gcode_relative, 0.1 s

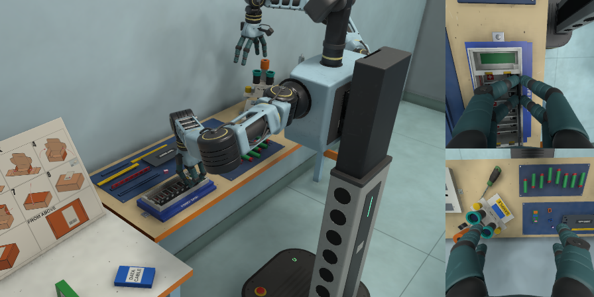R 456 -132 316, 0 0 -100, 0 100 0, 112, tips 19 -66 131, 19 66 131, -19 66 131, -19 -66 131. L 294 346 57, -8 -12 -99, -100 3 7, 0, tips 19 7 131, 19 -8 131, -19 -7 130, -19 7 130. Base. Camera -564 1217 901, 56 -66 -51, -75 -66 3

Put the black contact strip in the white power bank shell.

T1 G91 G1 X0.1 Y0.5 Z0.0
T2 G91 G1 X0.2 Y0.4 Z3.3 A-1.5 B-1.3 C-0.1 S0.0
M100 (base) 0.0 0.1 0.0
